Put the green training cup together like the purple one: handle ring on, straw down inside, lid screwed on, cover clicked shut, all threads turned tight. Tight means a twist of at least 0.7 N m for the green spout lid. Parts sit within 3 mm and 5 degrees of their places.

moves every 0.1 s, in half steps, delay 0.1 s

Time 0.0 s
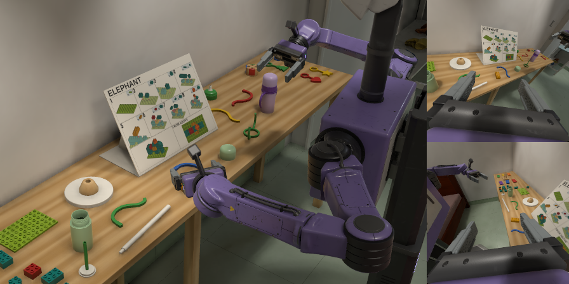C531 R553694672443535426420496560094e665698711 L496709557476532592595490528094e581684464

hold
R499506503500502491500
R498516505500508478500
R495526509499512461500
R494534510499516447500
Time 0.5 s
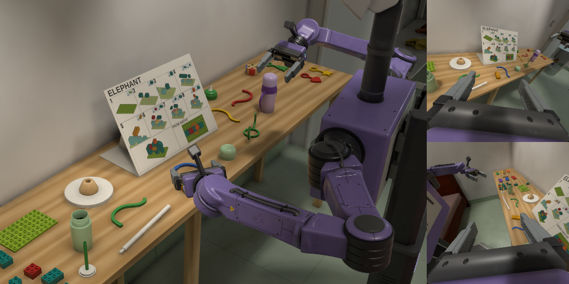C531 R553696672444540428422501562094e665698711 L496709557476532592595490528094e581684464

R494540512500520440500
R494542512502524439500
R495542513503526441500
R493540514504528443500
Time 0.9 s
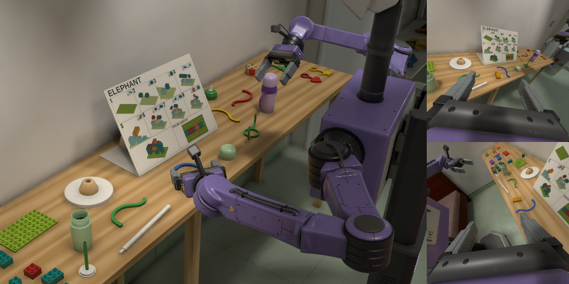C531 R552702674452558434435527571094e660691713 L496709557476532592595490528094e581684464

R493542514507530444500
R493542514509534445500
R494542516512536446500
R494540516513536447500
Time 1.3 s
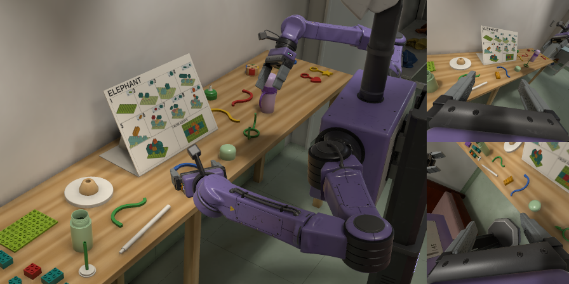C531 R551710677463574444461542582094e654683716 L496709557476532592595490529094e581684464

R496540515514538449500
R496540515514540451500
R495540518518542454500
R495540518521542455500
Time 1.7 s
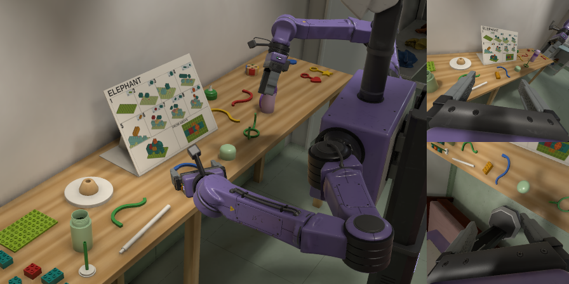C531 R550717679477588457494542590094e646675717 L496709557476532592595490529094e581684464

R495540518522544458500
R495540518523546460500
R495540518528548465500
R494540520528548467500
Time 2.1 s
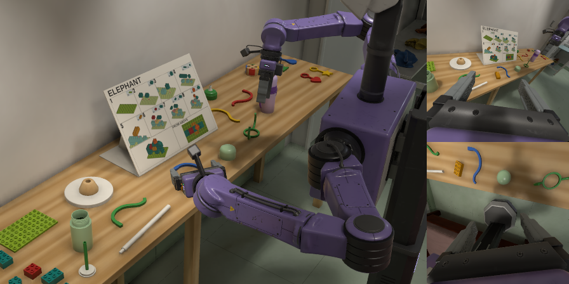C531 R549724682491596474528528592094e637667716 L496709557476532592595490529094e581684464

R494540520533548471500
R494538520534548473500
R493538519536548478500
R493540519537550480488
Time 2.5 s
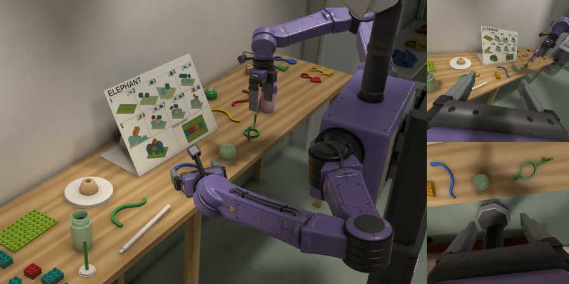C531 R548730686504600493556503583094e626660713 L496709557476532592595490529094e581684464

R493540519538550487500
R492540521540550490484
R492538519542548496500
R490538520544548499487
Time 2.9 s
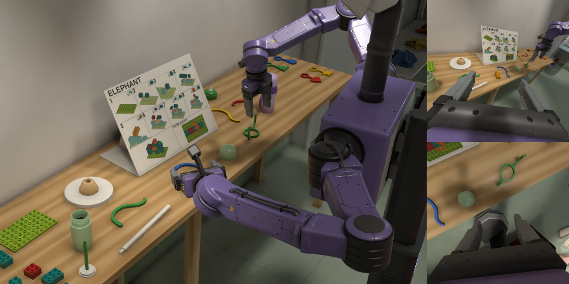C531 R547737689514598513577481561070e615655709 L496709557476532592595490529094e581684464

R490538520546546503500
R490536520547546506488
R490536520547544511500
R490536520547542515500
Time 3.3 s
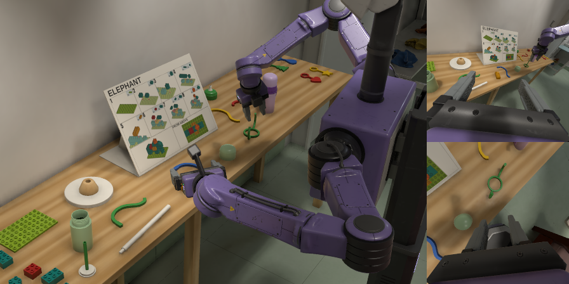C531 R545744693519592535591470530045e603653704 L496709557476532592595490529094e581684464

R489538519547540520500
R487538519546538522500
R487538519546536527500
R487536519546534531500
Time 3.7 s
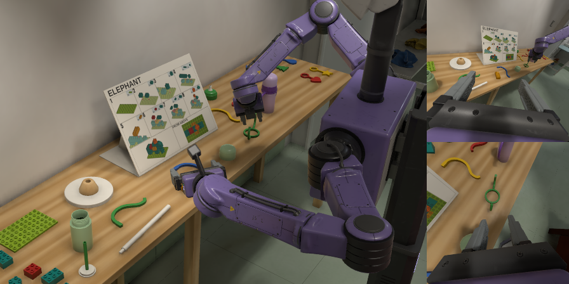C531 R543751696520581554597476499045e593655698 L496709557476532592595490529094e581684464

R488532517541528531500
R491526513533524528500
R493516508523516520500
R495508504
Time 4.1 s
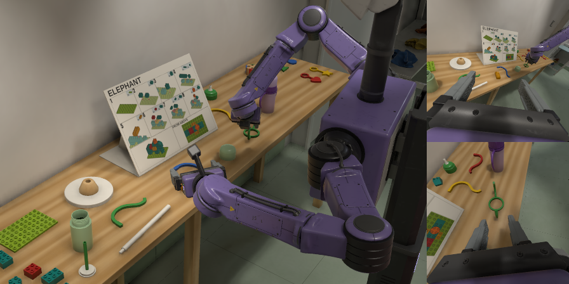C531 R541756699518570569598496479045e584659693 L496709557476532592595490529094e581684464

R499502503
hold
hold
R503518512500500500495
R504538522500500500488
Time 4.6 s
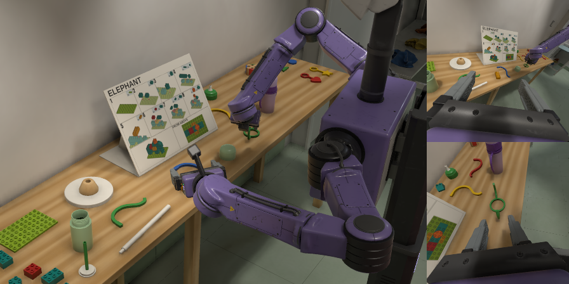C531 R541756699517568571597500477045e582660692 L496709557476532592595490528094e581684464

R506558537500502500500
R506564541
R507562543
R510552540
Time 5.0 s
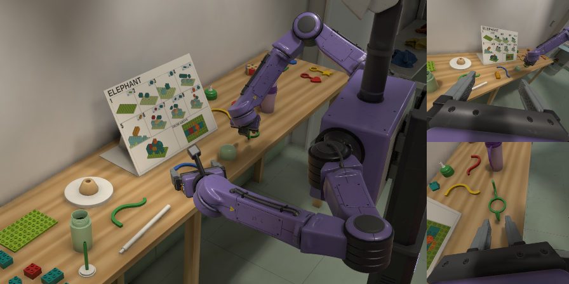C531 R541764704518568571597500476033e581665694 L496709557476532592595490528094e581684464

R509538533
R508526525500500500497
R505516515
hold
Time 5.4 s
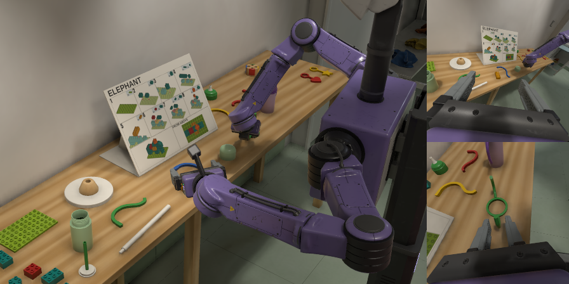C531 R543772711518568571597500476033e581671696 L496709557476532592595490528094e581684464

hold
R500498500500500500471
hold
hold
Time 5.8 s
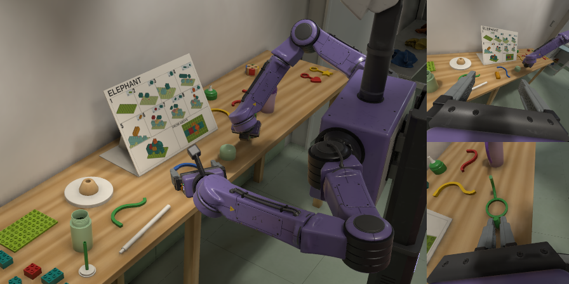C531 R543773711518568571597500476008e581671697 L496709557476532592595490528094e581684464

R500500500
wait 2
R500470500 L507508530503504488500
R499442498498502501500 L513516560506508475500
R501418493488514503500 L522526594508514461500
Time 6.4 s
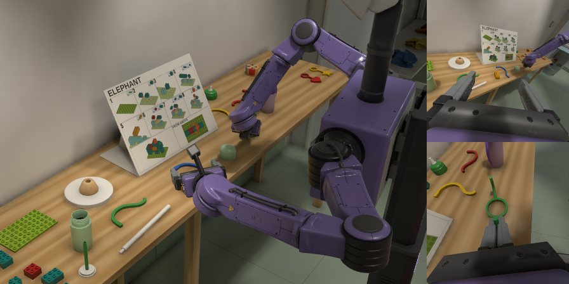C531 R543771711518568571597500476008e582671697 L496710559478532592595486527094e580684464

R506420484477530507500 L525528610511516453500
R507436477467542509500 L531528621511518448500
R507456472460548510500 L535524625512518446500
R504468471459550511500 L539520625512518446500
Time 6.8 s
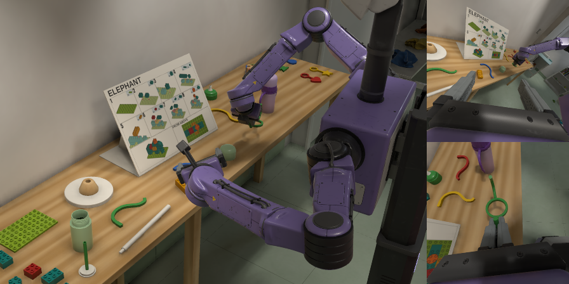C531 R544758708525578557592500460008e590663700 L501715578496530595590459516094e563684465

R503474470458550509500 L541516624512518446497
R501472469458550509500 L543510623512518446500
R500470467456550510500 L545506623512518446479
R498468468457548512500 L548502621510518447500
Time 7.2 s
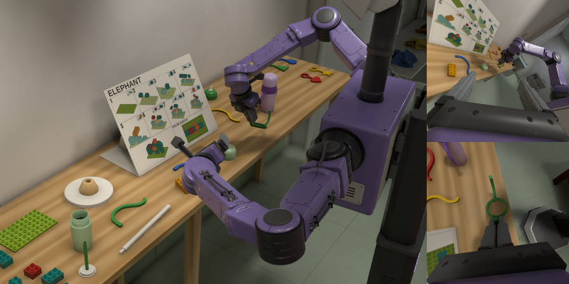C531 R544753703533590527576491436008e597664706 L508717600515521597573431503077e541689473

R495466467457548512500 L550498620510518447480
R494462468456548510500 L552492619510518447500
R491460467456550510500 L553488617512518446488e422556597
R488458470456548510500 L555484616513518447500
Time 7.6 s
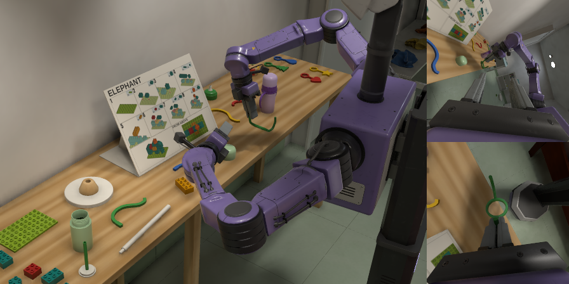C531 R543747697530595493556477420008e605667711 L516717621531507595547412491040e523696487

R486456471456548510500 L557482615513516447500
R485450474455548508500 L558478614511516448500
R485448474453548509500 L558474610511516448500
R484444476453546509500 L551476593510514455500
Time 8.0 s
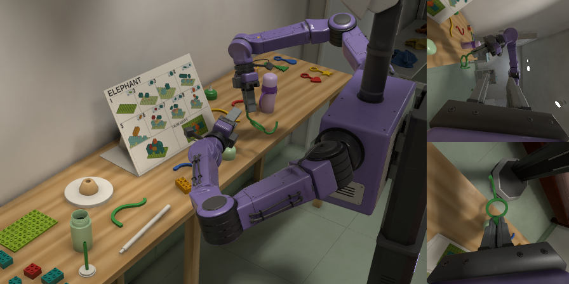C531 R541739692518590461534457416008e612671715 L526714640540489591516403482040e513707505

R483442477454546511500 L540480574508510465500e494556580
R481438478454546511500 L523486544506506480500e500536547
R479438479453546509500
R479434483451544510500
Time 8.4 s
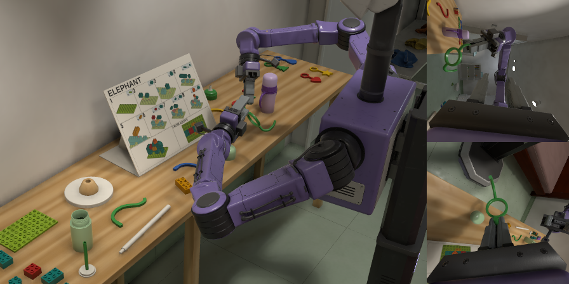C531 R538729689498577436514437424008e621676718 L533711652543477587496403477040e510716520

R478434486451544510500
R480430490450544511500
R481428493450542511500
R481426498450542511500
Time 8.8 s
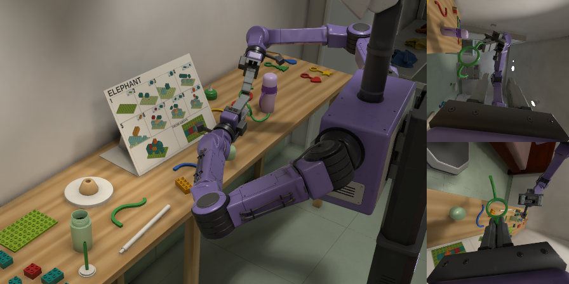C531 R534717686475555420501417444008e630680719 L533710653543477587495403477040e510716521

R482426500450540511500
R485436501455534508500
R488448503464526508500
R493468503478516504500
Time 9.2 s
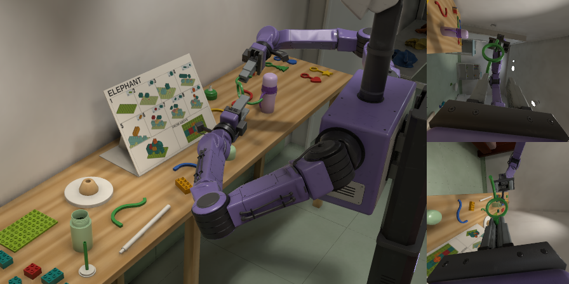C531 R531705686454529416496405469008e638684719 L533710653543477587495403477040e510716521

hold
hold
hold
L510496517500498500493
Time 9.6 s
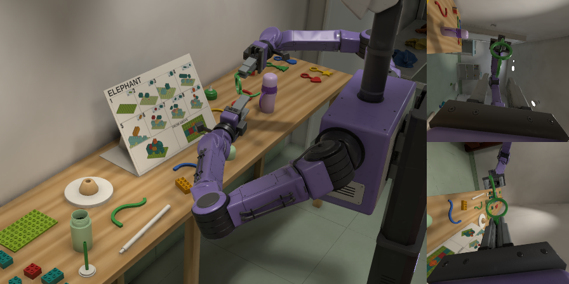C531 R530702687449522417496403477008e641685719 L533710653543477587495403477040e510716521

L520494533502498499488
L529490548
L528488551502498499500
L522488543
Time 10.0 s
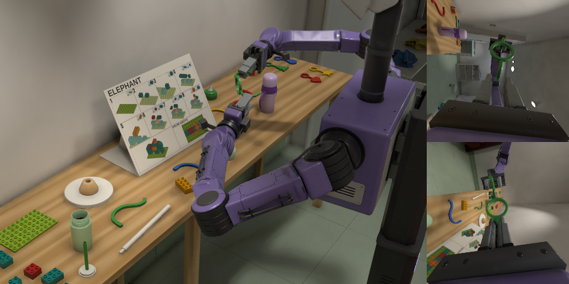C531 R530703687449523417496403476008e641685719 L536709658542476587495403476028e510718525

L516492530
L508496516
L503498507
hold
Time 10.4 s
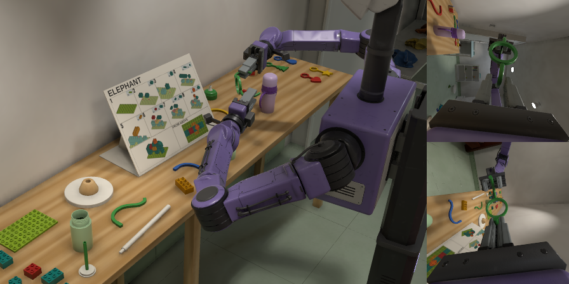C531 R530703687449523417496403476008e641685719 L539708663541476588495403475028e510719531

L502498499500500500472
hold
hold
hold
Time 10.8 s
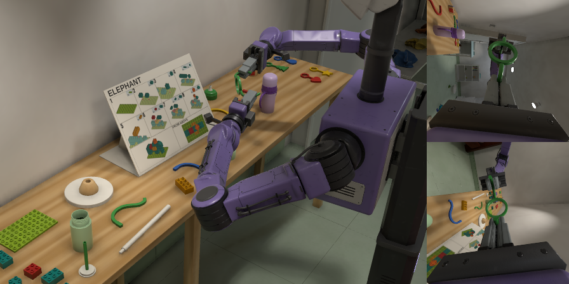C531 R530703687449523417495403476008e641685719 L539708663541476588495403476007e510719531

hold
hold
R502500499501500502531 L500500500
hold
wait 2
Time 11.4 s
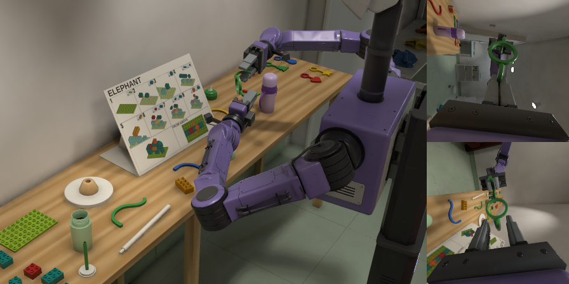C531 R531703686449522417496403476039e641685719 L539708663541476588495403476007e510719531

R509496514 L490504487498496501500
R523488540504500503500 L473512462495492504500
R533486555517494518500 L449520440492482511500
R531490547542484542500 L429526425485468520500
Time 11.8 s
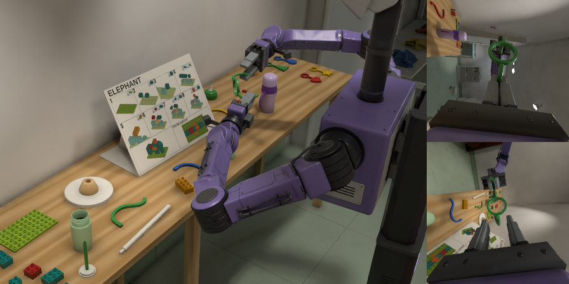C531 R533702690449523417497403475039e642685719 L536709660539478589497403477007e510719529

R519496526561476564500 L415530419480458527500
R507502510573470574500 L408532418474454530500
R501506502576466577500 L407534416473454531500
R499508498576464577500 L407532416471456532500
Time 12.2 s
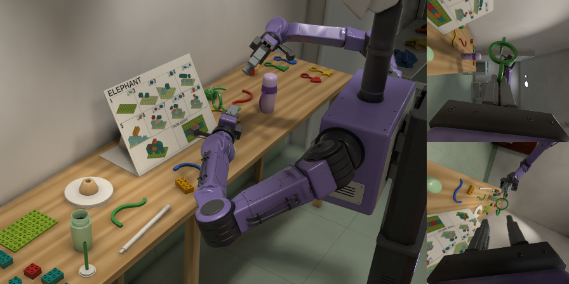C531 R536701695450533420535423446039e645685718 L522714646519494598516402491007e512713511

R499508498575462575500 L407532416469456532500
R497506499576460572500 L407532416466456531500
R497506499576458572500 L408532413465458530500e530430437
R497504499576456572500 L407532411464458531500e530432446
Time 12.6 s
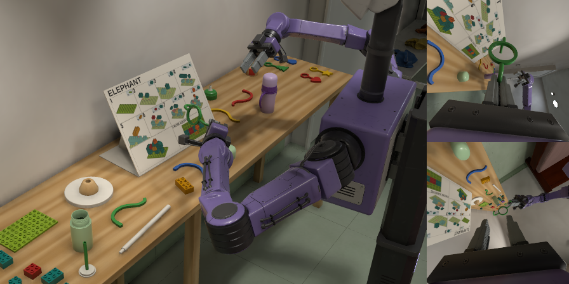C531 R536702695450546427572476435039e645684718 L506720632492514599534407516007e518704496

R496506502575454571500 L407532407463460529500e533444453
R497504504576452568500 L409532406460460528500e533456458
R497504504577450565500 L410532403458460524500e532470465
R496504502577448565500 L412532402457462525500
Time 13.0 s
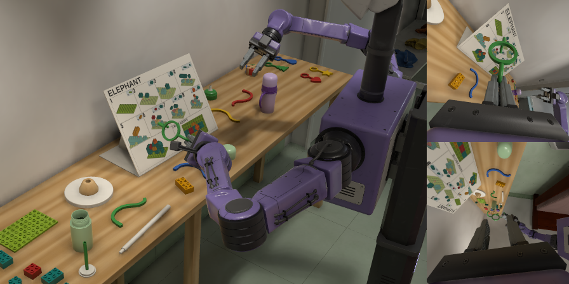C531 R535703695447556436585535461039e646684718 L490726615465531588542421544007e523694486

R496504502578448563500 L415532401453462522500
R496502502579446560500 L416532398452464520500
R496500502579446560500 L418532397451462519500
R496500502580444557500 L419532394450464517500
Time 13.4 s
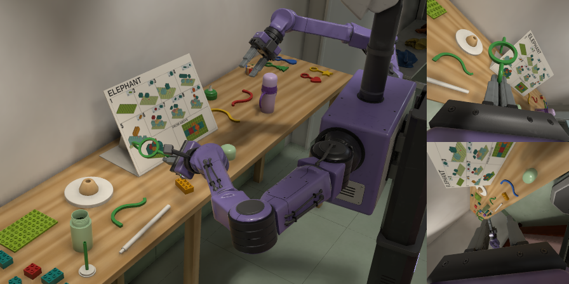C531 R535704696443564447569572513039e648684717 L475731598442546568538442572007e528691482

R496500502581444555500 L421532394450464515500
R495500503582444552500 L422530391448464511500
R495500503584444551500 L425532389449464509500
R495498504583442549500 L428530386447464505500
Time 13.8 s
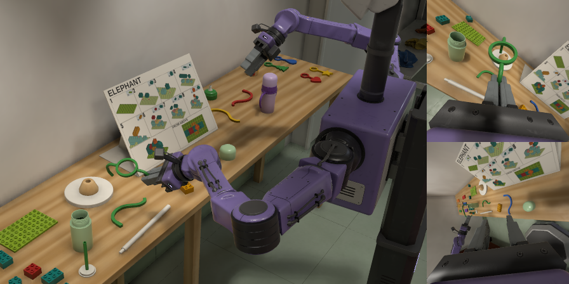C531 R534704696438567460531569566039e650684717 L462736579426556538524469592007e530690481

R497498504584442547500 L437528395451466503500
R496498502585442544500 L449522411459472502500
R496498500581448539500 L466514438471480500500
R496496500569456534500 L482508467
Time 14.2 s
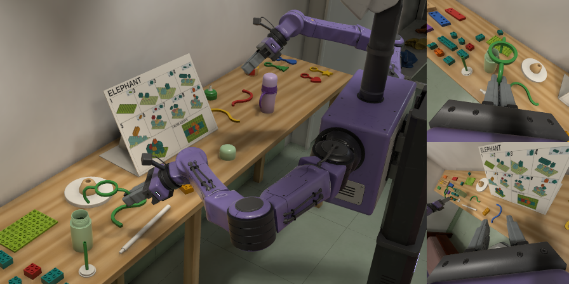C531 R533704696431566471488529595039e653685716 L451741562421561508507496600007e528690482

R498496501549468523500 L492502488493496499500
hold
R500500500509494505500
hold
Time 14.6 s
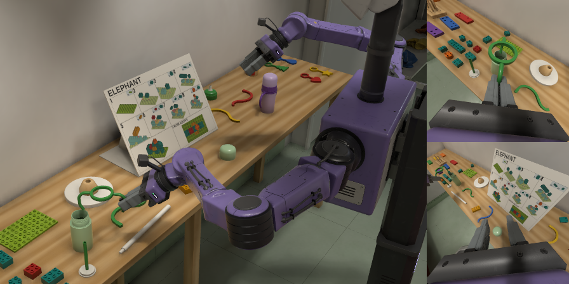C531 R533703697427564476469500595039e654686716 L450741559421562502503501600007e527690483

hold
hold
L476504500501500502500
L448508502
Re502500499 L422520504e470508530
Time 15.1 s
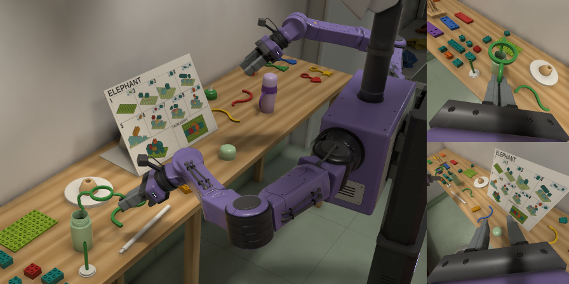C531 R533703696427564476469500595039e655686716 L449741559421561502503501600007e526690483

L414532505
L436558504
L466578503
L492578502
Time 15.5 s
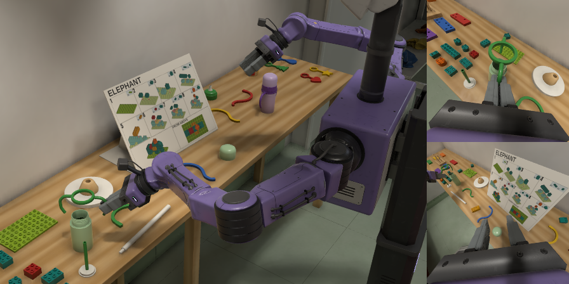C531 R532703696427564476469500595039e655686716 L436747560421561502503501600007e521691489

L500560500
L500532500
hold
hold
